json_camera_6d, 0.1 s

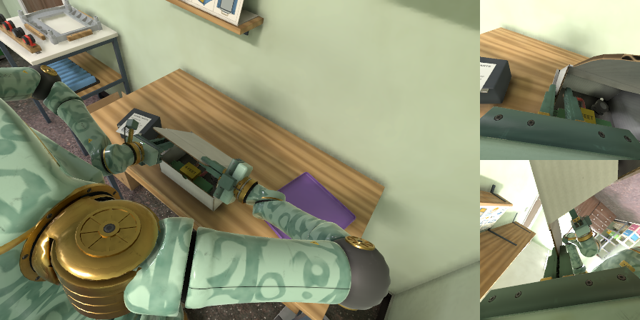R -94 5 701, -80 -52 31, -48 86 20, 2. L -241 -57 852, 49 -28 83, 83 45 -33, 18. Base. Camera 779, 11 -63 -77
{"right": {"position": [-0.094, 0.005, 0.701], "rotation": [0.372, -0.012, 0.928, -0.475, 0.857, 0.202], "gripper": 0.002}, "left": {"position": [-0.241, -0.057, 0.852], "rotation": [0.280, -0.849, -0.447, 0.828, 0.450, -0.334], "gripper": 0.018}, "base": [0.000, 0.000, 0.000]}

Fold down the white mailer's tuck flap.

{"right": {"position": [-0.095, 0.006, 0.701], "rotation": [0.374, -0.012, 0.928, -0.468, 0.861, 0.200], "gripper": 0.000}, "left": {"position": [-0.249, -0.054, 0.841], "rotation": [0.294, -0.854, -0.429, 0.826, 0.452, -0.335], "gripper": 0.018}, "base": [0.000, 0.000, 0.000]}
